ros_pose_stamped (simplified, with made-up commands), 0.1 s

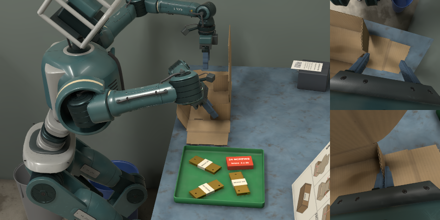R 477 -5 28, 58 -13 -81, -22 -98 0, 2. L 491 298 91, -1 -6 -100, 21 98 -6, 84. Base. Camera 204 -1674 1040, 5 86 -51, 100 -8 -4
right_pose: {position: {x: 0.4768, y: -0.0045, z: 0.0283}, orientation: {x: 0.945, y: -0.103, z: 0.308, w: 0.033}}
right_gripper: {position: 0.0020}
left_pose: {position: {x: 0.4914, y: 0.2975, z: 0.0906}, orientation: {x: -0.103, y: -0.994, z: 0.031, w: 0.002}}
left_gripper: {position: 0.0842}
base: {forward: 0.0000, left: 0.0000, turn_left: 0.000}

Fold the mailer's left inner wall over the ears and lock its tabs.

right_pose: {position: {x: 0.4751, y: -0.0043, z: 0.0138}, orientation: {x: 0.950, y: -0.097, z: 0.294, w: 0.034}}
right_gripper: {position: 0.0000}
left_pose: {position: {x: 0.5003, y: 0.3339, z: 0.0584}, orientation: {x: -0.103, y: -0.992, z: 0.074, w: 0.008}}
base: {forward: -0.0001, left: 0.0001, turn_left: 0.000}
